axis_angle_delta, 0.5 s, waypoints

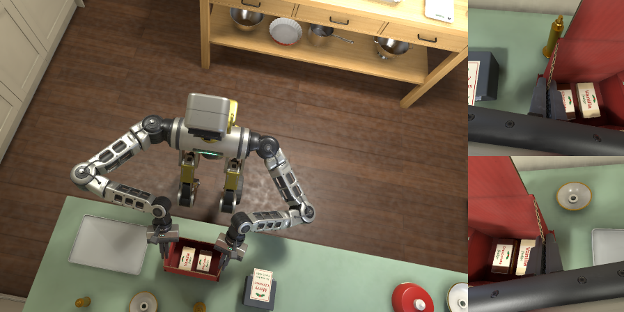R 495 -99 171, 70 13 -70, 20 -98 2, 3. L 505 119 171, 69 -19 -70, -29 -96 -2, 3. Base. Camera 561 74 1428, -37 2 -93, -13 99 8

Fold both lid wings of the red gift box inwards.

right position: -2.5 1.7 -3.1; rotation: 0.14 -0.06 -0.99 17.4; gripper: 0.5
left position: -2.7 -1.4 -3.1; rotation: -0.15 -0.04 0.99 17.0; gripper: 0.5
base: 0.0 0.0 0.0
